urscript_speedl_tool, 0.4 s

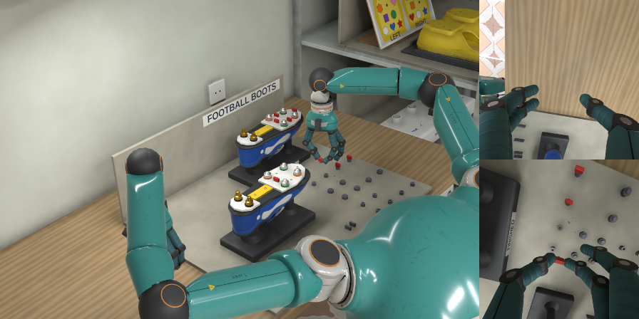R 184 973 1675, 1 100 1, 93 -1 -38, 24, tips 0 -14 145, 12 40 147, -12 14 148. L -219 899 1138, 1 100 1, -82 0 58, 62, tips 0 40 145, 12 -39 146, -12 -39 147. Base. Camera 1076, -3 50 86, 100 5 0

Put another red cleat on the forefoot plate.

speedl(in_tool([-0.179, -0.013, -0.129, 0.01, 0.00, 0.02]), a=5) # right
rq_move(238) # right
set_thumb([0.000, 0.000, 0.000]) # right
set_index([0.000, 0.000, 0.000]) # right
set_middle([0.000, 0.000, 0.000]) # right
speedl(in_tool([0.000, 0.000, 0.000, 0.00, 0.00, 0.00]), a=5) # left
rq_move(128) # left
set_thumb([0.000, 0.000, 0.000]) # left
set_index([0.000, 0.000, 0.000]) # left
set_middle([0.000, 0.000, 0.000]) # left
set_base([0.000, 0.000, 0.000])
